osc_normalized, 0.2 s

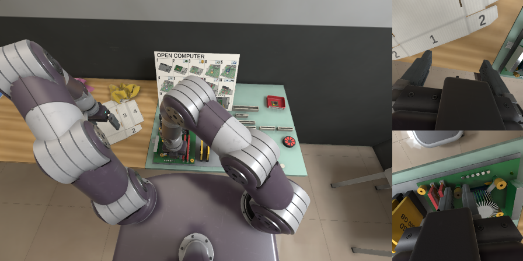R 286 108 44, 0 -1 -100, 6 100 -1, 21. L 369 426 152, 1 0 -100, 0 -100 0, 94. Base. Camera 7 6 803, 48 2 -88, 5 -100 0

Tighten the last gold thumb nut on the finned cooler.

[-0.003, 0.002, -0.003, 0.001, 0.003, 0.662, 0.56, 0.000, 0.000, 0.000, 0.000, 0.000, 0.000, -1.00, 0.000, 0.000, 0.000]
